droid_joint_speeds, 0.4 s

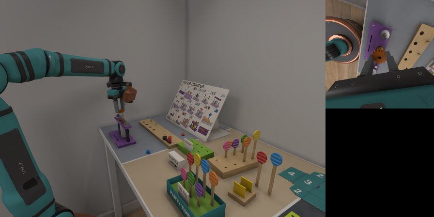R joints -14 -12 111 0 81 94, 523 110 966, 0 0 -100, 98 17 0, 34. Base. Camera -48 -721 1281, 71 63 -31, 66 -75 -4

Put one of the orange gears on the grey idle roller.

[0.01, 0.01, 0.10, 0.01, -0.11, -0.08, 0.76, 0.000, 0.000, 0.000]
